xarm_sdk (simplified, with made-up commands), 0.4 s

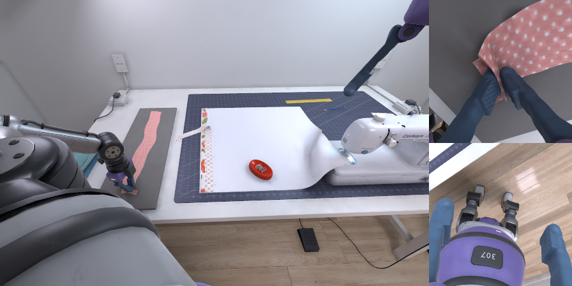R 444 26 487, 0 0 -100, 0 -100 0, 100. L 186 571 23, 0 0 -100, 83 56 0, 2. Camera 102 57 613, 55 51 -67, 68 -73 0
right.set_servo_cartesian([444.2, 26.4, 487.0, -180.0, 0.0, 0.0])
right.set_gripper_position(850)
left.set_servo_cartesian([186.4, 570.9, 23.5, 180.0, -0.1, 123.9])
left.set_gripper_position(15)

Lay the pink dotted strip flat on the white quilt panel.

left.set_servo_cartesian([202.5, 587.4, 46.4, 176.2, -0.1, 123.0])
left.set_gripper_position(0)
